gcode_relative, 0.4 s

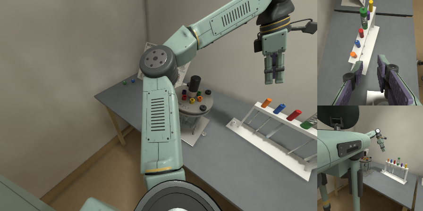R 720 -208 1135, -12 -48 -87, -97 23 1, 28. Base. Head 22 45. Camera 232 30 1351, 66 26 -70, 37 -93 0

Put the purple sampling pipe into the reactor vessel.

G91 G1 X-7.9 Y-92.7 Z-1.3 A6.7 B-1.6 C-0.8 S28.2
